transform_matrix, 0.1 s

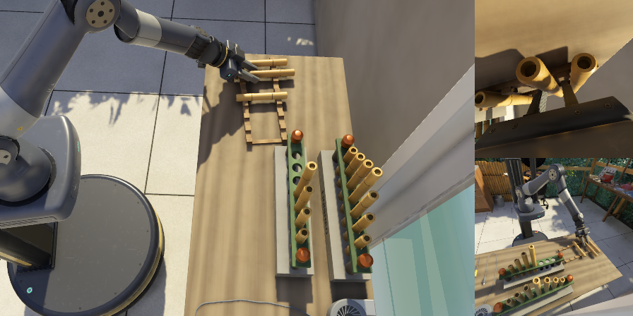R 689 274 22, 77 -4 -64, 6 100 1, 31. Base. Camera 508 -436 903, 9 44 -89, 99 -15 3
matrix: -0.640 0.061 0.766 0.689 0.043 0.998 -0.043 0.274 -0.768 0.006 -0.641 0.022; gripper: 0.031
base: 0.000 0.000 0.000

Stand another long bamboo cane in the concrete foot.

matrix: -0.640 0.069 0.765 0.689 0.048 0.998 -0.050 0.274 -0.767 0.004 -0.642 0.022; gripper: 0.000
